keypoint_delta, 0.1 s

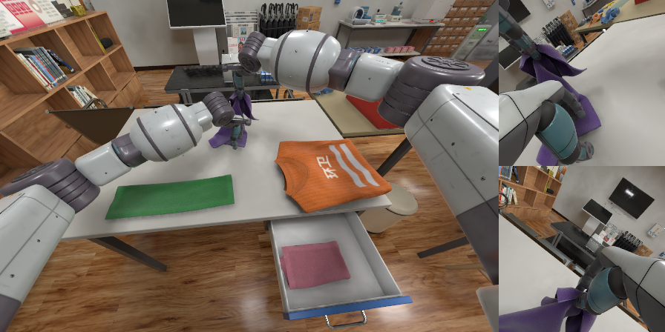R -45 359 765, -5 98 17, -26 -17 95, 1, tips 21 46 154, 29 68 155, 5 67 155. L -59 505 600, 0 100 0, -17 0 -99, 52, tips 21 -22 153, 30 -94 155, 6 -95 154. Base. Head -6 49. Camera 1349, 0 75 66, 100 0 0

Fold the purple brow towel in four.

R500500500498499504501500496t504531487i500482492m501488494 L501500503498500505502500494t500497500i500502500m500501500 B500500500 E500500
